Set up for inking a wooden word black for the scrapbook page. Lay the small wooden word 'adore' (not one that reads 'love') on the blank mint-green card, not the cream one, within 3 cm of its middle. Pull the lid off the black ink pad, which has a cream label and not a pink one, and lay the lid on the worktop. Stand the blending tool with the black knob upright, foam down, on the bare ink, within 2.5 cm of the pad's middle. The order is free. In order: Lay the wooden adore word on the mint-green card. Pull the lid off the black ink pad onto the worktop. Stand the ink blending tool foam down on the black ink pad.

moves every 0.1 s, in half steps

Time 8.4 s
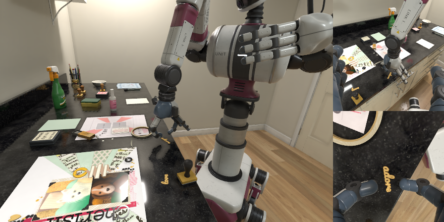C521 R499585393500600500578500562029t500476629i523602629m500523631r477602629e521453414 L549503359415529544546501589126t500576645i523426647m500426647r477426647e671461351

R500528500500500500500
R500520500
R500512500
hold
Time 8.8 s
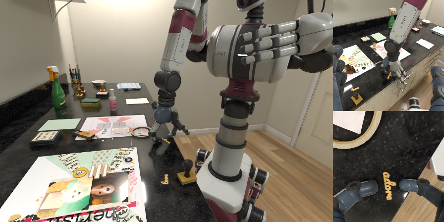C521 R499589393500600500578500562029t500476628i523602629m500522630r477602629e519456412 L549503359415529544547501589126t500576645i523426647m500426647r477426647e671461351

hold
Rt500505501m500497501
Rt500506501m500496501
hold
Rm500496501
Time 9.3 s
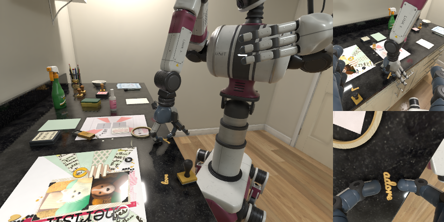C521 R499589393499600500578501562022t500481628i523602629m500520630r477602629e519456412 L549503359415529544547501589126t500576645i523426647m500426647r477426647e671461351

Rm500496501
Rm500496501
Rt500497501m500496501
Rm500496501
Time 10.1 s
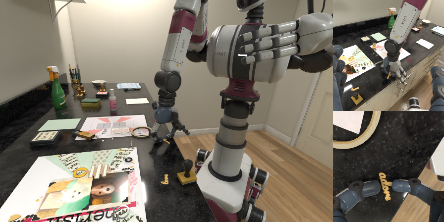C521 R500589393500600500578500562014t500480628i523602629m500512629r477602629e519456412 L549503359415529544547501589126t500576645i523426647m500426647r477426647e671461351

Rm500496501
Rm500496501
hold
Rm500497501
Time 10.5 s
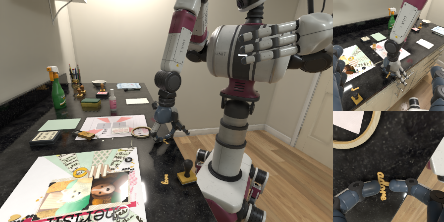C521 R500589393500600500578500562011t500480628i523602629m500508629r477602629e519456412 L549503359415529544547501589126t500576645i523426647m500426647r477426647e671461351

Rt500502501m500500501
R498506499t500504500i500498502m500498499r500498502
Ri500494505m500497499r500494505
R500498500t500504499i500493506m500496498r500493506
R500490500i500493505r500493505
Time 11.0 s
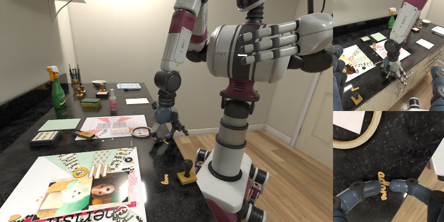C521 R499589393500600500578500562010t500481628i523598633m500509630r477598633e520456412 L549503359415529544547501589126t500576645i523426647m500426647r477426647e671461351

R500484500t500504499i500494505m500494498r500494505
R499476502
R501466502i500494504r500494504e511474518
R500458500i500497502r500497502
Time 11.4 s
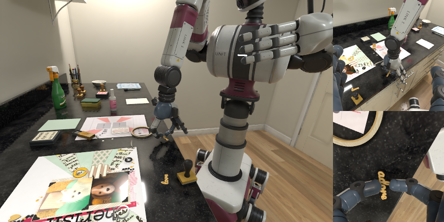C521 R499584393500600500578500562010t500481629i523592638m500509631r477592638e522452415 L549503359415529544547501589126t500576645i523426647m500426647r477426647e671461351

R500460500
R500466500i500498501r500498501
R500480500
hold
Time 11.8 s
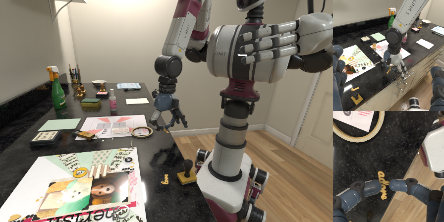C521 R499577393500600500578501562010t500481629i523588640m500509631r477588640e525448418 L549503359415529544547501589126t500576645i523426647m500426647r477426647e671461351

Ri500497501r500497501
hold
Ri500497502r500497502
R496494501498504499500i500497502r500497502
R489484503496510499500
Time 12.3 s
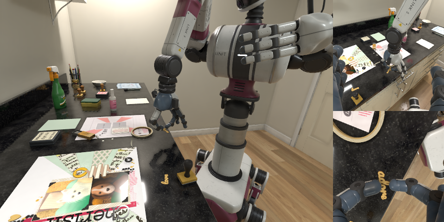C521 R499577393500600499579500561010t500481629i523584642m500509631r477584642e525447419 L549503359415529544547501589126t500576645i523426647m500426647r477426647e671461351

R477470506494518500500
R466458509491526502500
R459454511489532501500
R453454511487536500500
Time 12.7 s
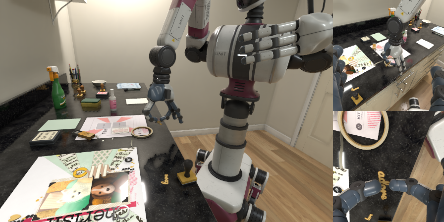C521 R493569395499600493588504547010t500481629i523582643m500509631r477582643e523442425 L549503359415529544547501589126t500576645i523426647m500426647r477426647e671461351

R450458512487536500500
R450464512487536500500
R450468512487536500500e480480534
R449470512487538502500e480482534
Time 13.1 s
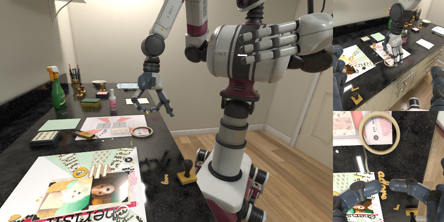C521 R482561397496599485597507521010t500481629i523582643m500509631r477582643e520437432 L549503359415529544547501589126t500576645i523426647m500426647r477426647e671461351

R448472514489536503500e483486528
R450474514489536503500
R452474513487536500500
R453474511487536500500
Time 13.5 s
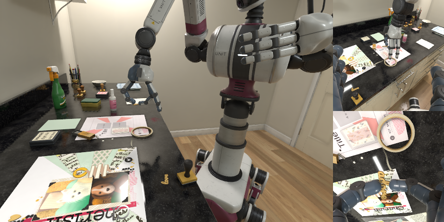C521 R472555399490597478599509494010t500481629i523582643m500509631r477582643e516434438 L549503359415529544547501589126t500576645i523426647m500426647r477426647e671461351

R451474511487538502500
R450476512489538503500
R450478512489536501500
R449480512487536500500
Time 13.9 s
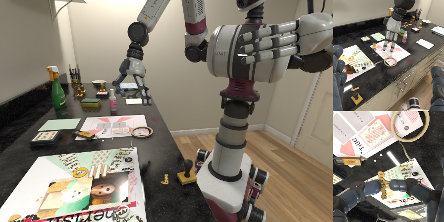C521 R462550402484595473595508470010t500481629i523582643m500509631r477582643e515433441 L549503359415529544547501589126t500576645i523426647m500426647r477426647e671461351

R449484512488538499500
R449486512490538499500
R449490510492536500500e492506493
R447492511492536500500e488510492
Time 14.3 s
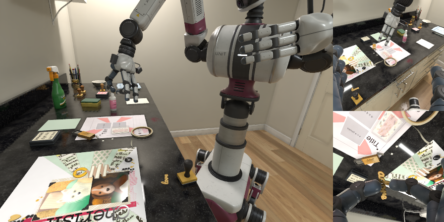C521 R450547404476593471582503442010t500481629i523582643m500509631r477582643e513433441 L549503359415529544546501589126t500576645i523426647m500426647r477426647e671461351

R446498513492538498500e486514485
R447500511493538496500
R449504510493538496500
R447506511493538496500
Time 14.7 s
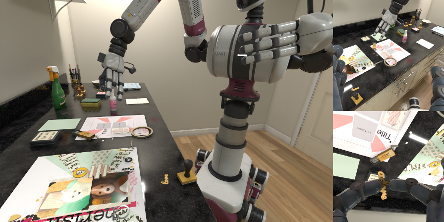C521 R439547407471592474563497422010t500481629i523582643m500509631r477582643e510437437 L549503359415529544546501589126t500576645i523426647m500426647r477426647e671461351

R447510511493538496500
R447514511495538494500
R449516512496538493500
R449518510496538493500
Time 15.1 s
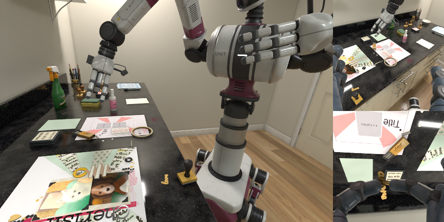C521 R428549409469593478539491408010t500481629i523582643m500509631r477582643e506444429 L549503359415529544546501589126t500576645i523426647m500426647r477426647e671461351

R447522509496536493500e468540474
R447526511496536493500e463544477
R449528512495538490500
R451530511495538490500
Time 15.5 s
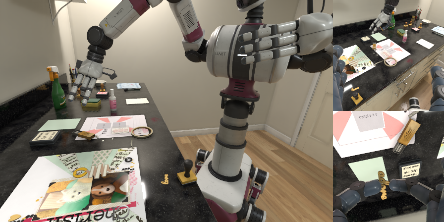C521 R417555411471594484512487402010t500481629i523582643m500509631r477582643e499454423 L549503359415529544546501589126t500576645i523426647m500426647r477426647e671461351

R449530510497536491500
R449532510497536491500
R449532510497536489500
R449532512497536489500
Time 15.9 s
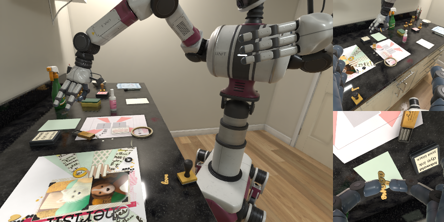C521 R408560413474596488488485402010t500481629i523582643m500509631r477582643e491466419 L549503359415529544546501589126t500576645i523426647m500426647r477426647e671461351

R449532512497536491500
R447534511497536491500
R447540511495536490500
R447544511495538490500
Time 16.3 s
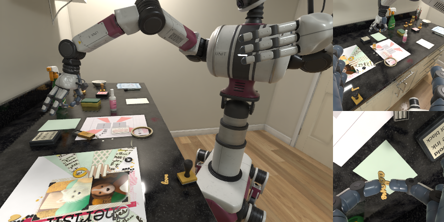C521 R395568416480598493458485410010t500481629i523582643m500509631r477582643e480480421 L549503359415529544546501589126t500576645i523426647m500426647r477426647e671461351

R451550511497536491500
R455556510497532491500
R464560508496526493500
R471560506497522495500
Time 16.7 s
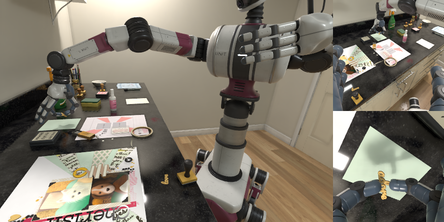C521 R386580418486599495437488423010t500481629i523582643m500509631r477582643e469497427 L549503359415529544546501589126t500576645i523426647m500426647r477426647e671461351

R480552504497516497500
R489538501
R496522499
hold
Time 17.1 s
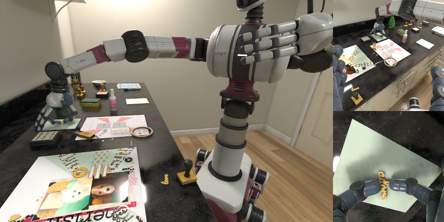C521 R383588419488599495432488428010t500481629i523583643m500509631r477582643e466505431 L549503359415529544546501589126t500576645i523426647m500426647r477426647e671461351

hold
R500504500
hold
Rt500503499m500496497
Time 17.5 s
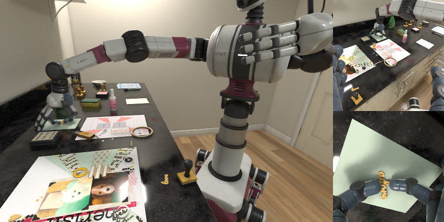C521 R384588419487599495432487428010t500481629i523583643m500509631r477582643e466505431 L549503359415529544547501589126t500576645i523426647m500426647r477426647e671461351

R500502500t500501500m500498499
R500500500t500499500m500501500
Rt500497500m500502500
R500496500t500496500m500504500
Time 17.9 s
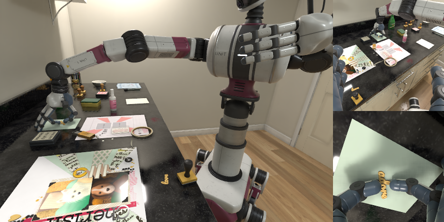C521 R384588419487599495432487428011t500481629i523583643m500509631r477582643e466505431 L549503359415529544547501589126t500576645i523426647m500426647r477426647e671461351

R500486500t500494500m500505500
R501472498t500489500i500510494m500515500r500510494
R505462491503494503500t500485504i500513492m500522502r500513492e509462490
R509458482504486507500t500483512i500515489m500527513r500516489e521454477
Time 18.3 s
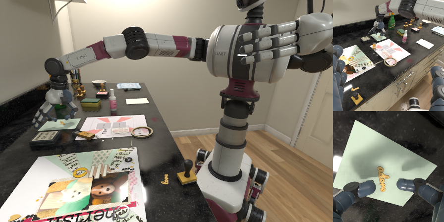C521 R384583418487599495433487427034t500471630i523590639m500523631r477590639e467501430 L549503359415529544547501589126t500576645i523426647m500426647r477426647e671461351

R517460472507476511500t500478515i500510492m500523514
R520464466509470513500t500476511i500508494m500522510r500507494
R521470463510468515500t500480506i500505496m500518505r500504496
R521474463510468515500t500490502m500512502
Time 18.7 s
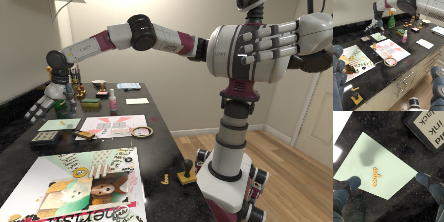C521 R387576411478598497450486415090t500445645i523601630m500552646r477600631e475492422 L549503359415529544547501588126t500576645i523426647m500426647r477426647e671461351

R521478463510468515500t500496500i500501499r500502498
R522480461510468515500
R521486463511468514500
R521490463511466514500
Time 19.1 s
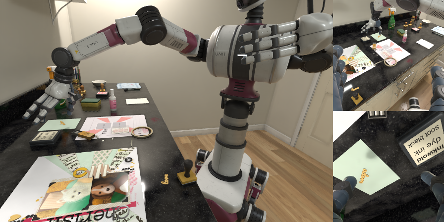C521 R392571404468595497473488404099t500441645i523602629m500558647r477602629e484487415 L549503359415529544547501589126t500576645i523426647m500426647r477426647e671461351

R521494463508466515500
R524494461508468515500
R523496463510468515500
R521500463510468515500
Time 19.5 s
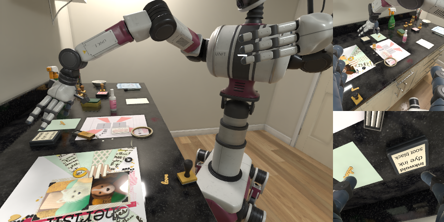C521 R396570396459591494498493400099t500441645i523602629m500558647r477602629e492484410 L549503359415529544547501589126t500576645i523426647m500426647r477426647e671461351

R519500464508470515500
R518500466507472512500e518482495
R516500475505478510500
R511502483504484507500
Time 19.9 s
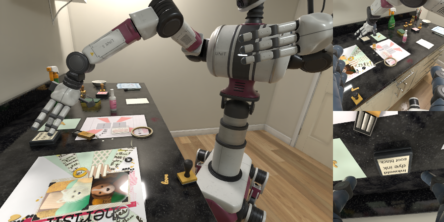C521 R400570389452587490518499402099t500441645i523602629m500558647r477602629e496481409 L549503359415529544547501589126t500576645i523426647m500426647r477426647e671461351

hold
hold
R500500500
hold
hold
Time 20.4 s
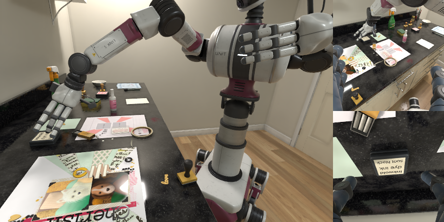C521 R401570388451587489522500402099t500441645i523602629m500558647r477602629e497480409 L549503359415529544547501589126t500576645i523426647m500426647r477426647e671461351

R490518497500498500500
R483538495
R476552491
R474554490500498500500
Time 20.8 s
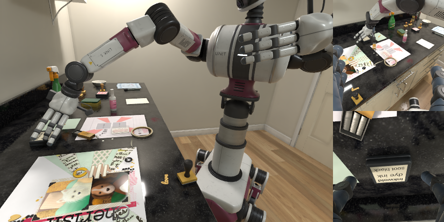C521 R397578386451587489522500403099t500441645i523602629m500558647r477602629e493486409 L549503359415529544546501589126t500576645i523426647m500426647r477426647e671461351

R477546493
R483532495
R490516497500500500500
hold
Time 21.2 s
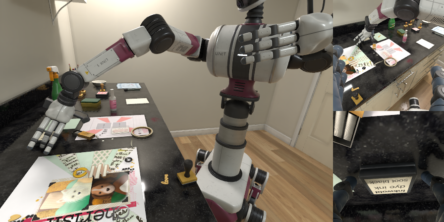C521 R394584385452587489523500403099t500441645i523602629m500558647r477602629e489494409 L549503359415529544546501589126t500576645i523426647m500426647r477426647e671461351

hold
hold
Rt500512500m500492500
Rt500516497m500489500
Rt500513498m500489500
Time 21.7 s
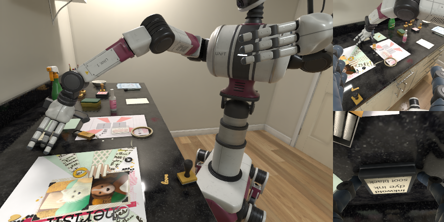C521 R394584385452587489523500403080t500452644i523602629m500550647r477602629e489494409 L549503359415529544547501589126t500576645i523426647m500426647r477426647e671461351

Rt500506500m500489495
Rt500502500m500490492
Rt500497501m500499501
Rt500502501i500498502m500492503r500498502
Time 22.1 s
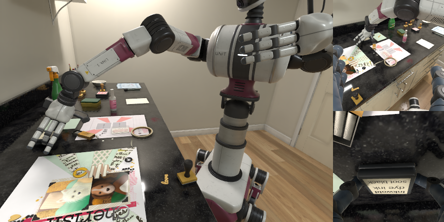C521 R394584385452587489523500403075t500452644i523602629m500545644r477602629e489494409 L549503359415529544547501589126t500576645i523426647m500426647r477426647e671461351

Rt500510501i500494505m500482503r500495504
Rt500514500m500473497r500494505
Ri500494505r500494505
R499496502t500519498i500494505m500474490r500494505
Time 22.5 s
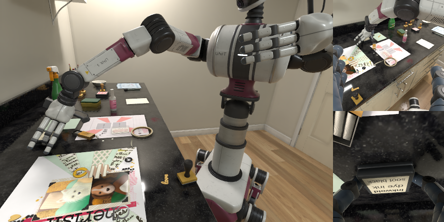C521 R394584385452587489523500403070t500452645i523596635m500540646r477596634e489494409 L549503359415529544547501589126t500576645i523426647m500426647r477426647e671461351

R499486502i500493505r500493505
R500472500i500493505m500475491r500493504
R501462498i500494504r500493504
R501462498i500494503m500476494r500493504
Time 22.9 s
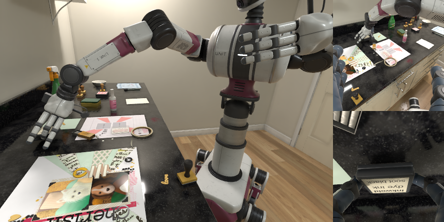C521 R394578385452587489523500403070t500453645i523588640m500540643r477588640e490491409 L549503359415529544547501589126t500576645i523426647m500426647r477426647e671461351

R500466500i500496502r500493504e505474504
R499478502i500496502r500493504
Ri500495502m500475494r500493503
R500498500
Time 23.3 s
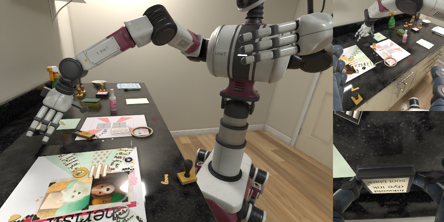C521 R394574385452587489523500403070t500453645i523582643m500540643r477579644e491488410 L549503359415529544547501589126t500576645i523426647m500426647r477426647e671461351

Ri500496502
Ri500497502
hold
Li500495498r500495498
Li500487494r500487494
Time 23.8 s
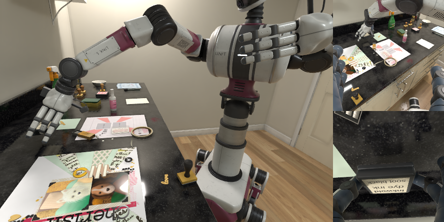C521 R394574385452587489523500403070t500453645i523578645m500541643r477577645e491488410 L549503359415529544547501589126t500576645i523425646m500426647r477425646e671461351

Li500481490r500481490
Li500485491r500485491
Li500487491r500487491
Li500488491r500488491
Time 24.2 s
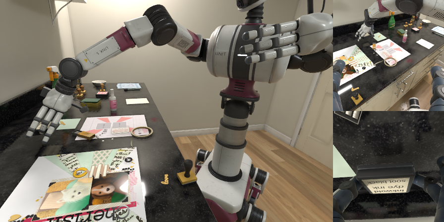C521 R394574385452587489523500403070t500453645i523578645m500541643r477577645e491488410 L549503359415529544547501589126t500576645i523406636m500426647r477406636e671461351

hold
hold
R515486498500494500500 L492504500498502499500t500496500m500504500
R532472497500486500500 L482508499497506497500t500488500m500512500
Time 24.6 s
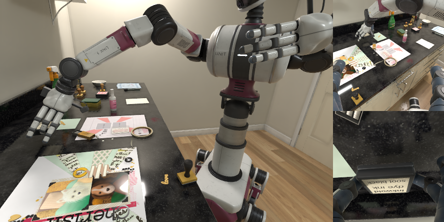C521 R395573385452587488525500403070t500453645i523578646m500541643r477577645e492486410 L548504359415529545547501588126t500575645i523398629m500427647r477398629e671461351

R552454494499476502500 L470514497493510494500t500488500m500512500
R568444495502468501500 L461518497492512493500t500490500m500511500
R577444494502462501500 L451522496490516491500t500492500m500504500
R581452493502462501500e516400553 L447526495488518490500m500504500
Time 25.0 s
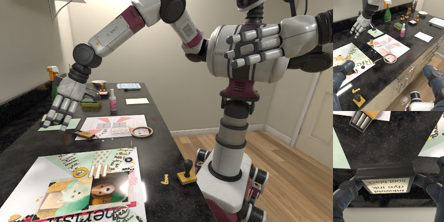C521 R408563384454586478545501411070t500453645i523578646m500541643r477577645e497467414 L540507359422536550555503583103t500562646i523397629m500441647r477397629e658458348

R581464493501462498500 L443526494486518490500t500499501i500501501m500510501r500501501
R583472493501460498500 L443526496486518490500t500503499i500500499m500502500r500500499
R584480491501460498500 L445528496486518490500t500499499m500500499
R582488491502460499500 L447530497486518490500t500490500i500501501m500514500r500501501
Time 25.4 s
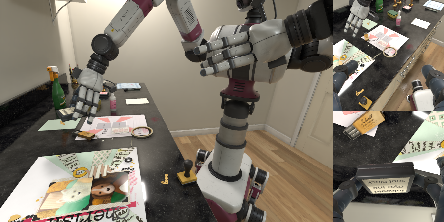C521 R423557382460586468565502424070t500453645i523578646m500541643r477577645e498450428 L530512358431546556565505576098t500561646i523399630m500446647r477399630e639456347

R579494492502460501500 L447530495486518490500t500497499i500498498m500498499r500498498
R578498492500460500500 L447528495487518488500i500496496r500496496
R578498492501462498500 L449528495487518488500
R578500492501462498500 L451530496486518490500t500502500m500496500
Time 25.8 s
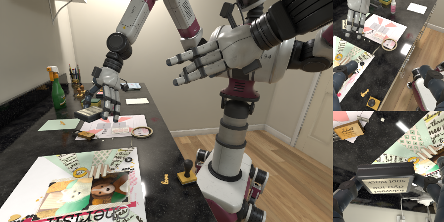C521 R442556380472586458586503449070t500453645i523578646m500541643r477577645e494443440 L518520357445558560577506564095t500558645i523400632m500444646r477400632e620458348

R578500492500460500500 L456532495488518490500
R578500492500460500500 L457532498488518490500
R576500491500460500500t500518498i500500499m500475495 L458532500486518490500
R576498491501460498500 L463534499486518490500
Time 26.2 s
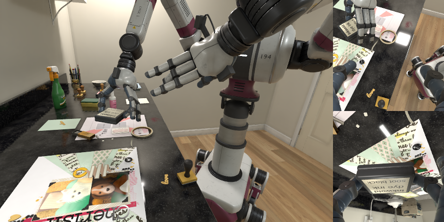C521 R459555378484586452597504475070t500453645i523578645m500541643r477577645e490441449 L509526356459567562585505552098t500559645i523401632m500443647r477401632e603463351

R578498492501462498500 L465536500486518490500
R578500492502462501500 L464538502486518490500
R578500490502462501500 L465540504486518490500
R578500490500460500500 L467544507488518490500
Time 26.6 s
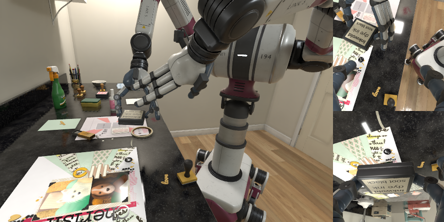C521 R475555376497587450600505503070t500453645i523578645m500541643r477577645e491440450 L503534356473575560592502539098t500559645i523401632m500443647r477401632e588473356

R578498490500462500500 L471544512490514493500
R573500492500466500500 L476542518492510493500
R559498492500472500500 L485530516495506496500
R541500495501480498500 L492522512
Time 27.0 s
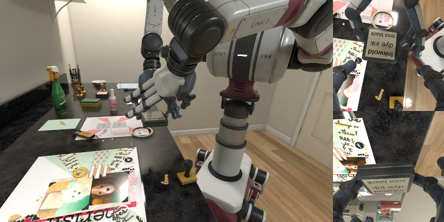C521 R491555375509587451596505527070t500453645i523578645m500541643r477577645e492440449 L498543359481580557595500531098t500559645i523401632m500443647r477401632e579481361

R520500497501490498500 L496512505
hold
hold
R500500500
hold
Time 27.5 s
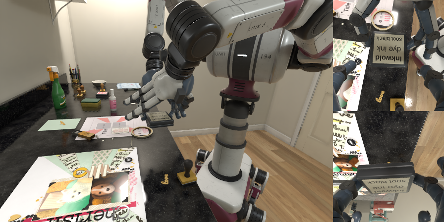C521 R493555374512587452595505531070t500453645i523578645m500541643r477577645e492440449 L497544360481580557595500531098t500559645i523401632m500443647r477401632e578482361

L498506506
L495520515502498501500
L493532525504498501500
L492540529504498501500
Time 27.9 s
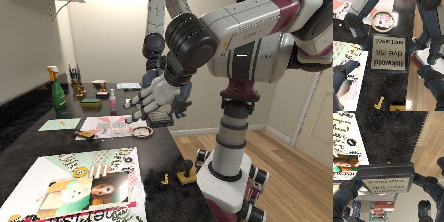C521 R493555374512587452595504531070t500453645i523578645m500541643r477577645e492440449 L496549364480579558595500532098t500559645i523401632m500443647r477401632e578482361

L492540527503498503500
L494530521501498502500
L496516513
L498508506
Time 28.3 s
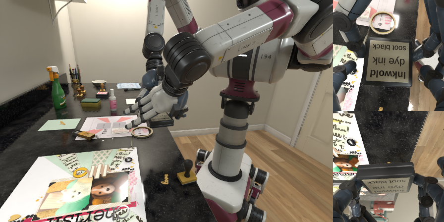C521 R493555374512587451595504531070t500453645i523578645m500541643r477577645e492440449 L495554368479578559594501533098t500559645i523401632m500443647r477401632e578484361

hold
L500500500
hold
Lt500490500i500496496m500508500r500496496
Lt500480502m500513501
